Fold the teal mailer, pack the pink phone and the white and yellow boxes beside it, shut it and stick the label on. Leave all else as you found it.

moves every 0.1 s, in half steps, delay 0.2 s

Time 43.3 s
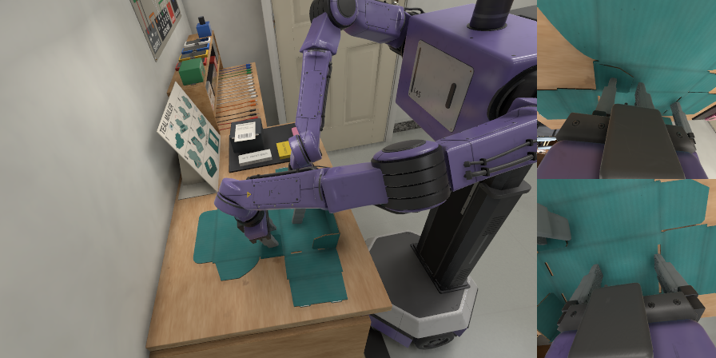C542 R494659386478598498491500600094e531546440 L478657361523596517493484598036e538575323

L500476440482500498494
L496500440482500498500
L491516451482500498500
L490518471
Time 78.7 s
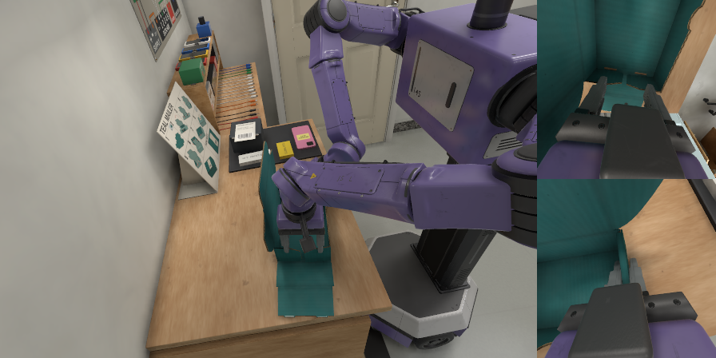C542 R494656396431572508507496600014e527551444 L498644343500600500600500492066e559559295

R477504520508484504500 L516498477500482500500
R480506523508482504500 L519506482500480500500
R478506522508480504500 L520510491500480500500
R482508520507482503500 L519512497500484500500e510504491
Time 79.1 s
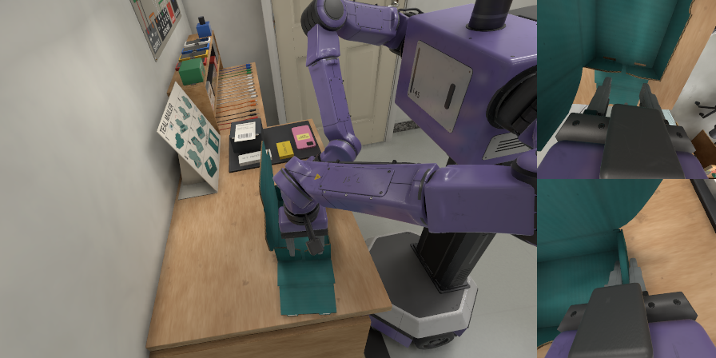C542 R491655398430571502499496600014e526550448 L500643339500600500600500502052e563557292

R486512514 L514510500499490498500e506506494
R492516510
hold
L498502501500500500500
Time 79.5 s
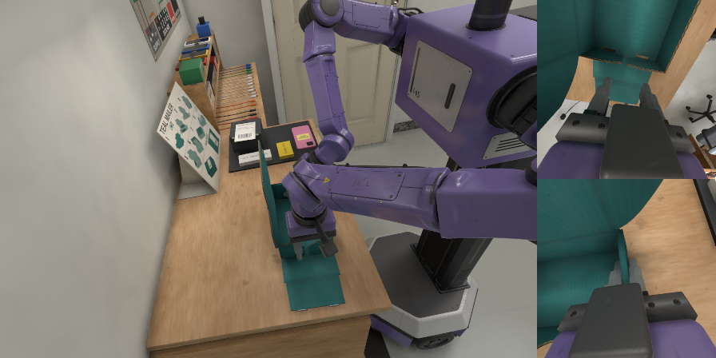C542 R489656400431572497492496600014e525549452 L503644338500600500600500510052e564558291

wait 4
R496514508506498506500
L498500501
L499498503
hold
hold
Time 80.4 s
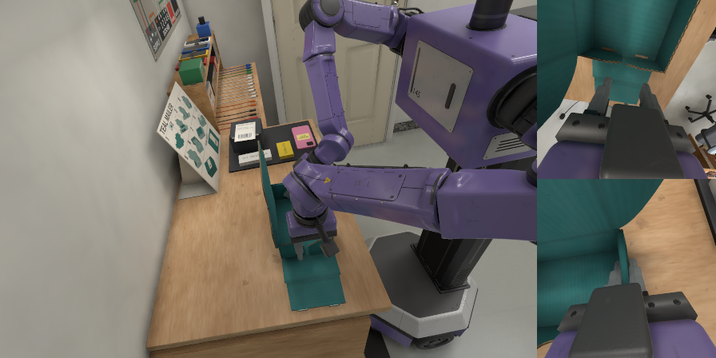C542 R489656400431572497491496600014e525549452 L503644338500600500600500510052e564557291

hold
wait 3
L491530490500504500500
L486552486500506500500
L486556507
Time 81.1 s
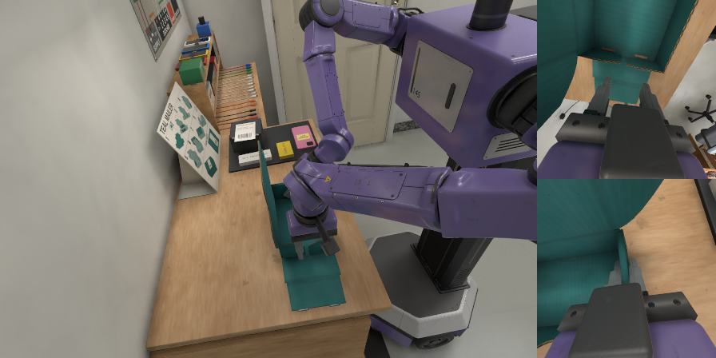C542 R489656400431572496491496600014e525549452 L503646338500600500600500509052e564558291

L488536539500504500503
L492514563
L494502569500500500517e465498533
L493498572e466498535
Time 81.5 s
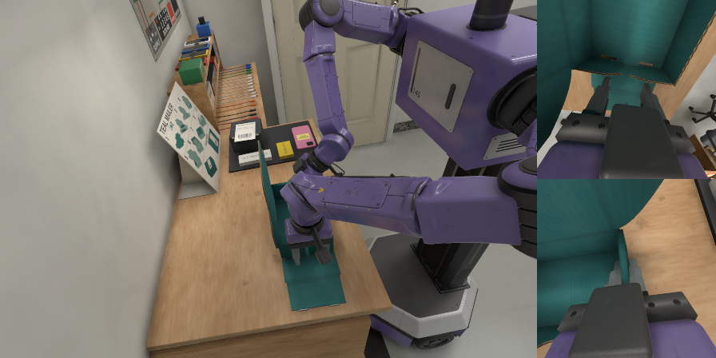C542 R489656400431572496491496600014e525549452 L501652343500600500600500506055e559560295

L494498569500500500522e467502534
L495500549e476498528
hold
L498500508
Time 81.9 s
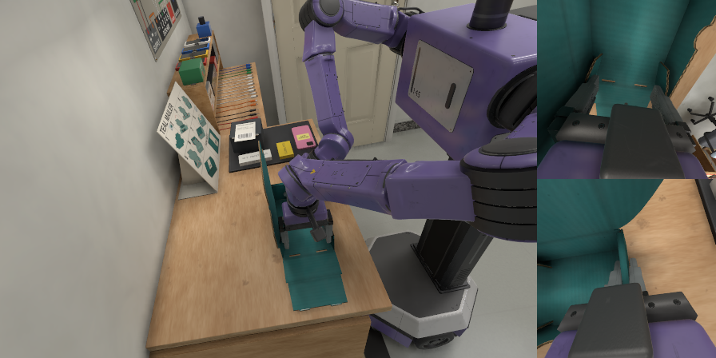C542 R489656400431572495490496599014e525549453 L500652354500600499600500506094e553560301

hold
hold
L502500460
L504500423502496499490
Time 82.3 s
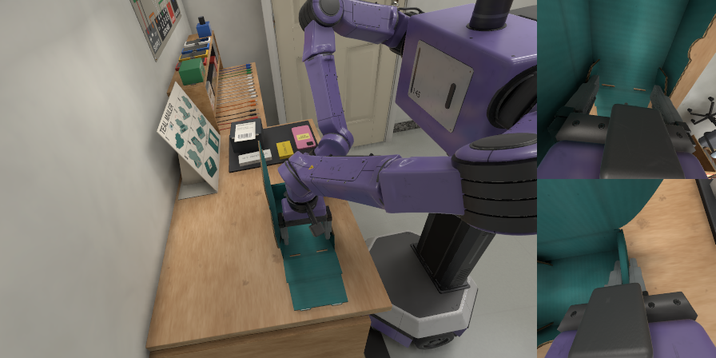C542 R489656400431572495490496599014e525549453 L500652355500600499600500506094e552559301

L503502408502482499466
L502502431502468499470e534504465
Re497516488 L498502451500456500500e523502477
L498502458497454499493
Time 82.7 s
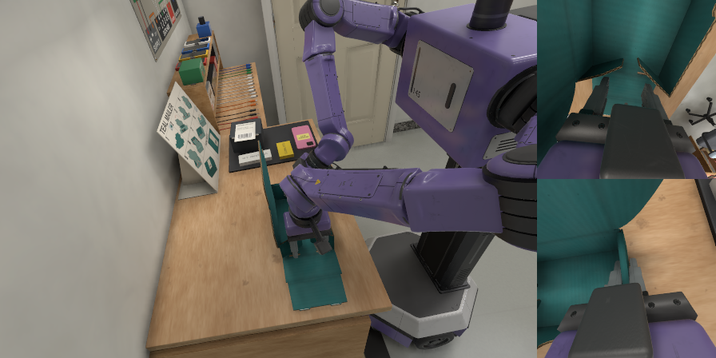C542 R489656400431572496490496599013e525549453 L501652342500600501599500515054e559560294

L498502458498452501500
L501502458500452500493
L501500458500452500500
L501502458499454498493
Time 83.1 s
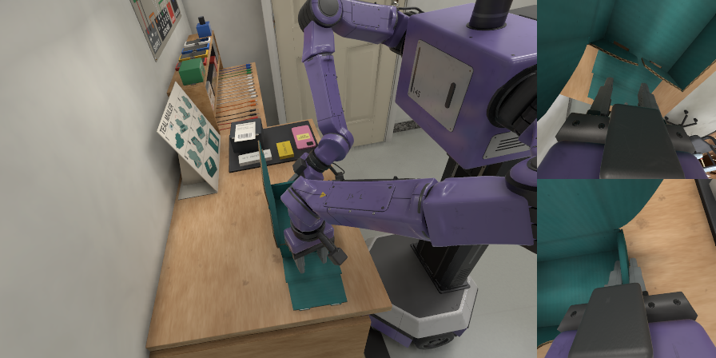C542 R489656400431572496490496599014e525549453 L501652334499600500590501543040e563559291

L498500461499454498500e515498490
L499502460500454500494e517504486
L499502460500452500500
L500502457500454500493
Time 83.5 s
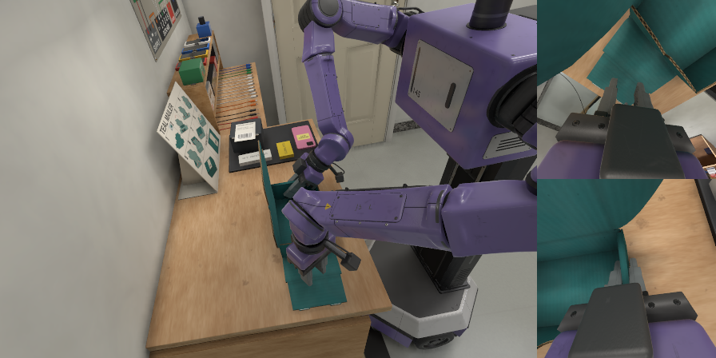C542 R489656400431572496490496599013e525549453 L502652326500600500571500570027e566558289

L498502458500454500500
L498500458500454500493
L499502460499452498500
L499502460499452498495
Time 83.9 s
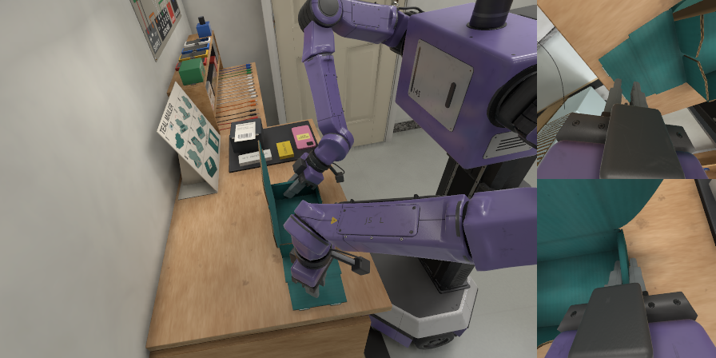C542 R489656400431572496490496599014e525549453 L502652319499600500551500586013e569558287

L499510462500454500500e512504492
L499516462500454500495e509510492
L498532468500454500500
L498542475500456500500
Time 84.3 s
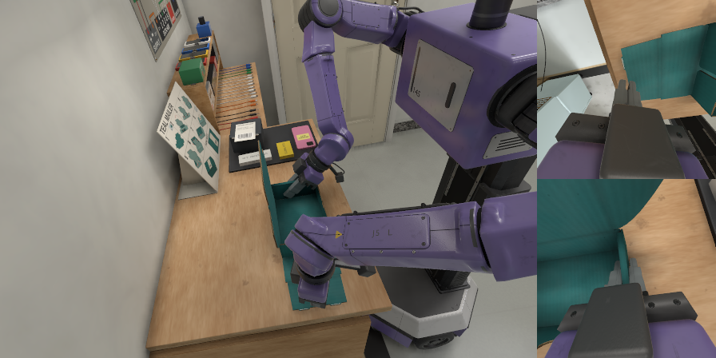C542 R489656400431572496491496599014e525549453 L502653312500600500523500597000e571558286

L497538485500470500500
hold
L497506499500496500500
hold
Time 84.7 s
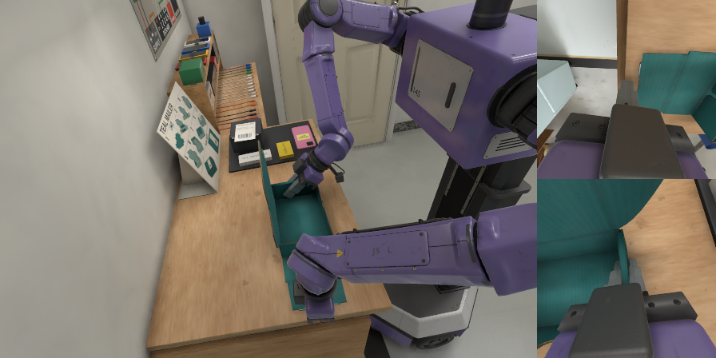C542 R489656400431572496490496599014e525549453 L502659309500600500503500600000e570560286

hold
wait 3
L501508504500498500500
L503516508500496500500
L504518509
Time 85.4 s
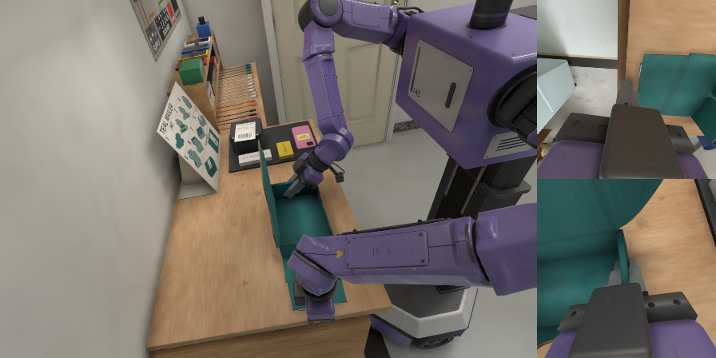C542 R489656400431572496490497599013e525549453 L503659309499600500501500600000e570560286

L500514507
L498508508
L497508514
L497506521502498499500
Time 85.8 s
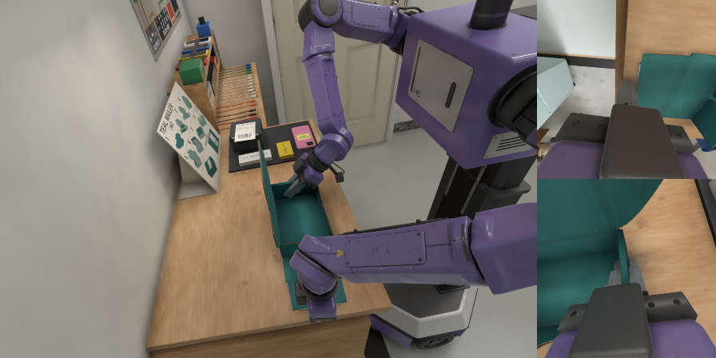C542 R489656400431572496490496599013e524549453 L503661310499600499500501600000e569560287

L497506524
hold
hold
L497502509502500506500
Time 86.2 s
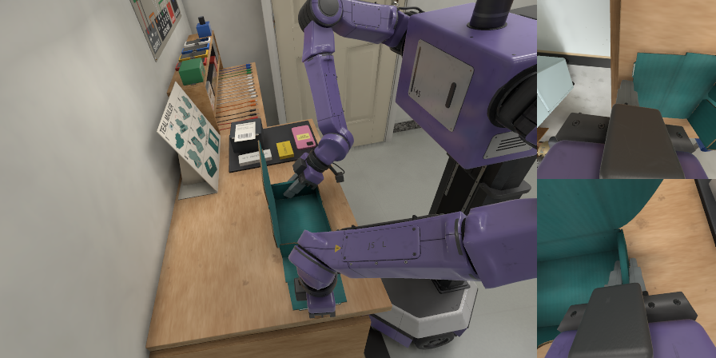C542 R489656400431572496490496599014e524549453 L503661312500600499500501600000e567559288

L497500509501500512500
L497496509500500522500
L497494509500500529500e544500475
L497492509502496532500e550506471
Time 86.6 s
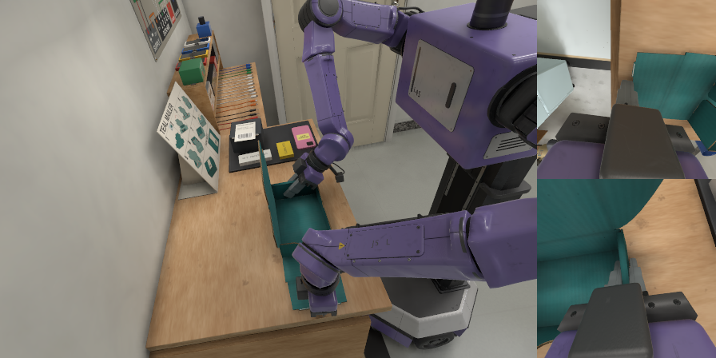C542 R489656400431572496490496599014e525549453 L503660312493600498499502600000e570558287

L497492509504490531500e549510472
L499492510513480523500
L501492512524476510500
L499492513534486497500
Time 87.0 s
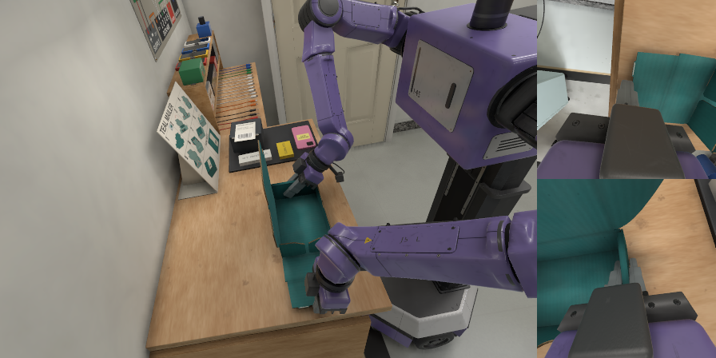C542 R489656400431572496490497599013e525549454 L503659313474597499490499600000e578559282

L498490516537500487500
L496490527540512485500
L494494538542514484500
L494498548541514482500
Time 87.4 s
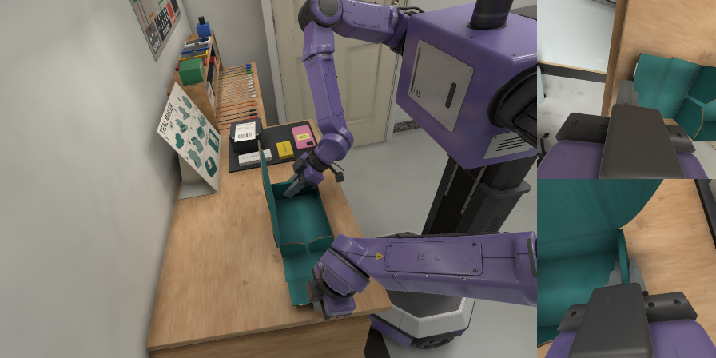C542 R489656400431572496490496599014e525549454 L503657314481596520489478597000e582562280

L492500556539510483500
L491504562535508484500
L492506563530508487500
L492494539519504492500
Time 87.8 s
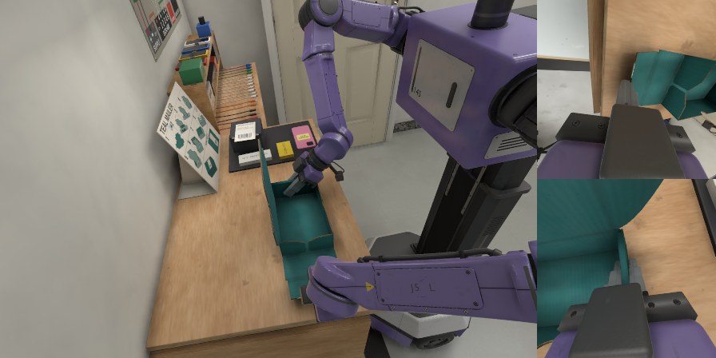C542 R489656401431572496490496599014e524549454 L503656321492592539492460591000e578566281

L493480526509502496500
L493470526
L492454534e501488502
L493454543
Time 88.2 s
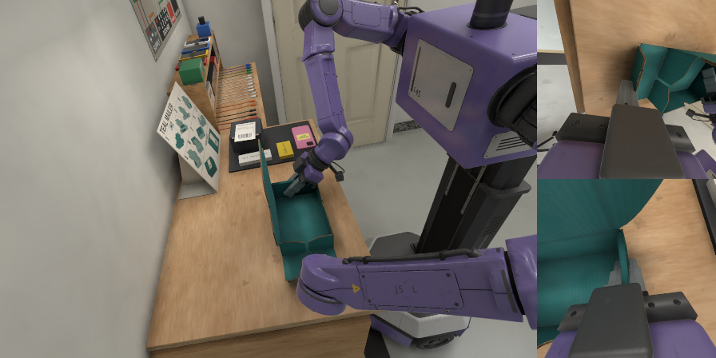C542 R489656401431572496491496599014e525549454 L502652326496589545492454589000e576565282

L493462543500500500515
L493474536496500501500
L493482536492500498529
L492490539490500499500
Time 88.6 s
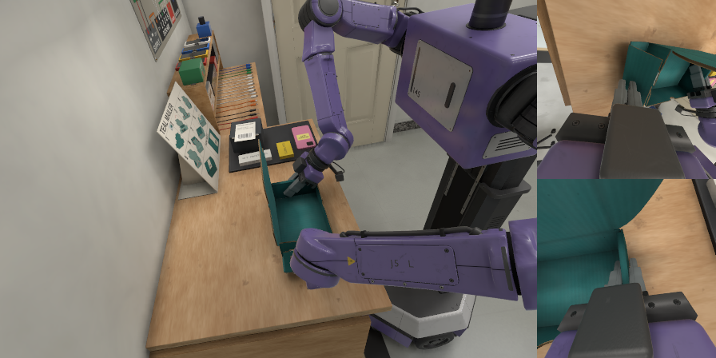C542 R489656401431572496491496599014e525549454 L502645333496590544492456589015e576562282

L492498539489500498517
L492504542487500499500
L491506544487500499504
L491510544496500501500
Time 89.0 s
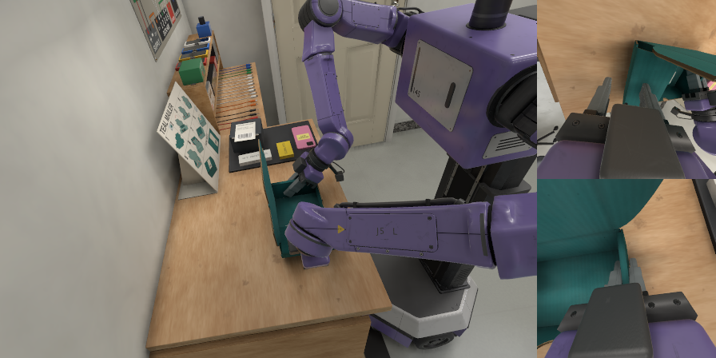C542 R489656401431572496490496599014e525549454 L501643341497592538492462592052e571558286

L492510542506500501500
L493510526509500499500
hold
hold
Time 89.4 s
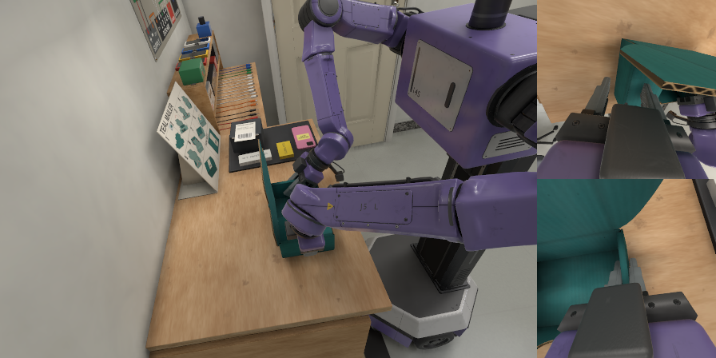C542 R489656401431572496490496599013e525549454 L500644349496592538492462592056e567556289

L497504499500500500496
hold
hold
hold
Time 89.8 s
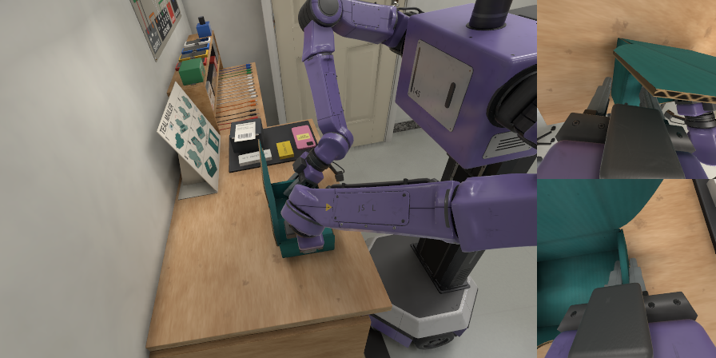C542 R489656401431572496490497599013e525549454 L500644349496592538492462592052e566556290

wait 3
L496506505503502501500
L497508514504502499496
L497508521507500500500
L497510521504500499495
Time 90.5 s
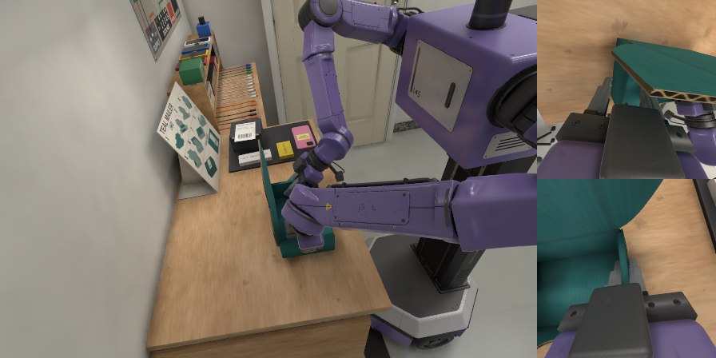C542 R489656401431572496490497599013e525549454 L500644350496592539492461592052e566557290

R494514499 L497516514497500499500e487504509
L496524505489500498500e480498516
L497532502481500496500
L497538499473500496495
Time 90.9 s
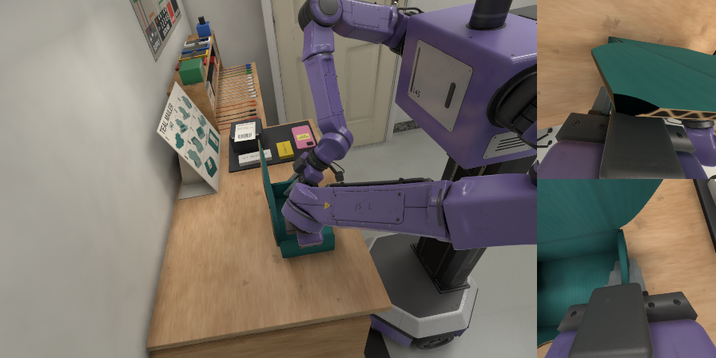C542 R489656401431572496490497599013e525549454 L500645353496592540492460591044e564557291

L496542498469500497500
L497544499469500497494
L498542497469500497495
L496542498470500498497
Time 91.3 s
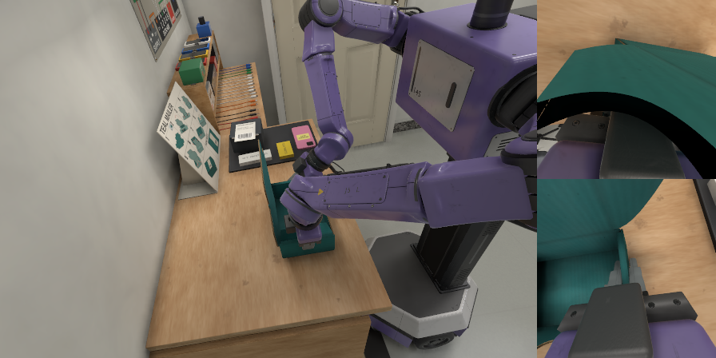C542 R489656401431572496490496599014e524549454 L500650352497597523491477597035e558552299

L491532494475500512500e476480543
L486516493482498527497
L480506492485498539500
L477502491486498543497e500450543
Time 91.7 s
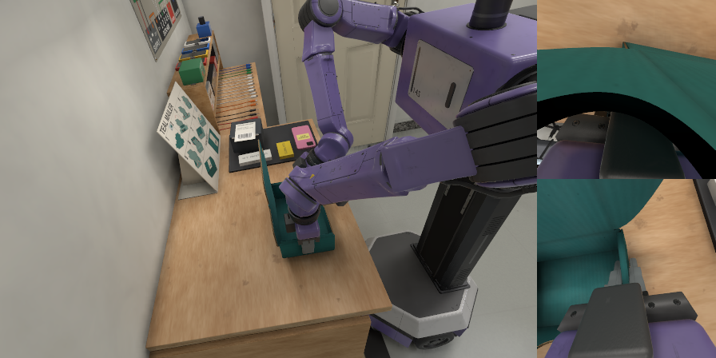C542 R489656401431572496490496599014e525549454 L499655351494600505491495600031e553547308

L476500492487500545500e499454549
L474500493489500544500e498468540
L476500492490502543500e497492517
L476500492490500543496
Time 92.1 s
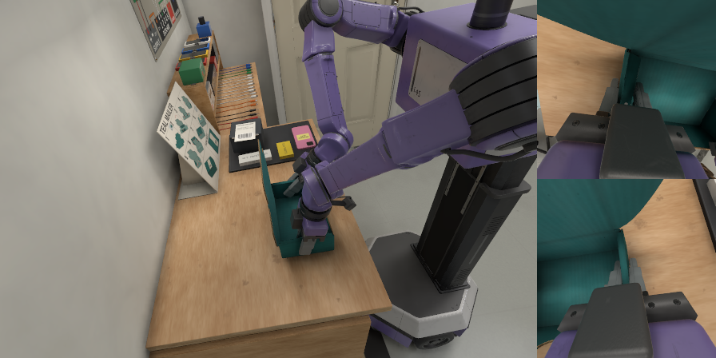C542 R489656401431572496491497600013e525550454 L496655350468595496491501600029e553539315

L475500488490500543500
L474500486490500543490
L474498486491500540500
L476496492490500536490
